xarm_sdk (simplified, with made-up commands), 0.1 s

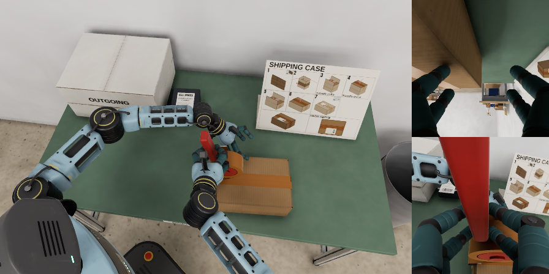R 501 10 309, 72 54 -43, 65 -74 16, 15, tips 18 -16 131, 19 15 130, -19 16 130, -19 -15 131. L 665 5 130, 35 -60 -72, 86 52 -1, 76, tips 19 46 131, 19 -46 131, -19 -45 131, -19 46 131. Base. Camera 228 -265 1062, 34 37 -86, 71 -70 -2
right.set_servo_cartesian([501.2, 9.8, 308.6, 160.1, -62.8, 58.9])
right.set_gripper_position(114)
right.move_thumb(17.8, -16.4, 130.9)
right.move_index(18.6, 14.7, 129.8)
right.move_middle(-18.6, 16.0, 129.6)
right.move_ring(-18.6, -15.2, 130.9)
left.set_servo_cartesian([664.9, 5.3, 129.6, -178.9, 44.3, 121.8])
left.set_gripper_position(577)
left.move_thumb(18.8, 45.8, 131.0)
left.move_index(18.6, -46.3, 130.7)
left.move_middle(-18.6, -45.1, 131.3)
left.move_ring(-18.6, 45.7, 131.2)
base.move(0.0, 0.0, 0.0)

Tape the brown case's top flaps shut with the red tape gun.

right.set_servo_cartesian([489.0, 27.8, 296.6, 148.1, -60.1, 69.5])
right.set_gripper_position(0)
right.move_thumb(19.1, 9.9, 117.4)
right.move_index(18.6, -20.0, 108.1)
right.move_middle(-18.6, -21.6, 105.4)
right.move_ring(-18.6, 22.1, 105.4)
left.set_servo_cartesian([665.6, 5.3, 124.1, -179.9, 44.0, 121.1])
left.set_gripper_position(572)
left.move_thumb(18.7, 46.2, 131.1)
left.move_index(18.6, -46.3, 131.1)
left.move_middle(-18.6, -45.5, 131.6)
left.move_ring(-18.6, 46.0, 131.6)
base.move(-0.1, 0.1, 0.0)
